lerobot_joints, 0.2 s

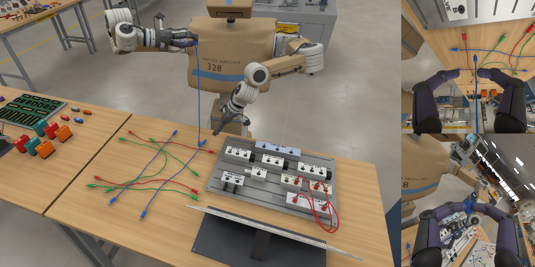R joints 111 33 -64 71 -67 73 114, 354 -87 528, -42 89 -20, 64 44 62, 7, tips 0 -10 130, 0 13 130. L joints 109 10 -104 84 -53 29 -18, 406 -9 175, -11 -45 -88, 97 -23 0, 30, tips 0 24 130, 0 -23 130. Torso joints 474. Base. Camera 1177 97 871, -72 -16 -68, -19 98 -4
{"right_j1.pos": 110.6, "right_j2.pos": 32.8, "right_j3.pos": -63.9, "right_j4.pos": 70.5, "right_j5.pos": -67.5, "right_j6.pos": 73.2, "right_j7.pos": 114.1, "right_grip.pos": 5, "right_thumb_x.pos": 0.0, "right_thumb_y.pos": -10.4, "right_thumb_z.pos": 130.1, "right_index_x.pos": 0.0, "right_index_y.pos": 13.1, "right_index_z.pos": 130.0, "left_j1.pos": 108.6, "left_j2.pos": 9.6, "left_j3.pos": -103.9, "left_j4.pos": 83.6, "left_j5.pos": -53.3, "left_j6.pos": 29.5, "left_j7.pos": -18.4, "left_grip.pos": 24, "left_thumb_x.pos": 0.0, "left_thumb_y.pos": 23.7, "left_thumb_z.pos": 129.9, "left_index_x.pos": 0.0, "left_index_y.pos": -22.8, "left_index_z.pos": 130.4, "t1.pos": 473.7, "forward.pos": 0.0, "left.pos": 0.0, "turn_left.pos": 0.0}

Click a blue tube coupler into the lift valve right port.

{"right_j1.pos": 110.6, "right_j2.pos": 32.8, "right_j3.pos": -63.9, "right_j4.pos": 70.6, "right_j5.pos": -67.5, "right_j6.pos": 73.1, "right_j7.pos": 114.2, "right_grip.pos": 0, "right_thumb_x.pos": 0.0, "right_thumb_y.pos": 5.6, "right_thumb_z.pos": 118.1, "right_index_x.pos": 0.0, "right_index_y.pos": -10.9, "right_index_z.pos": 112.0, "left_j1.pos": 108.6, "left_j2.pos": 9.7, "left_j3.pos": -103.9, "left_j4.pos": 83.6, "left_j5.pos": -53.3, "left_j6.pos": 29.4, "left_j7.pos": -18.4, "left_grip.pos": 24, "left_thumb_x.pos": 0.0, "left_thumb_y.pos": 24.1, "left_thumb_z.pos": 130.5, "left_index_x.pos": 0.0, "left_index_y.pos": -23.0, "left_index_z.pos": 130.5, "t1.pos": 473.7, "forward.pos": -0.2, "left.pos": -0.1, "turn_left.pos": 0.0}
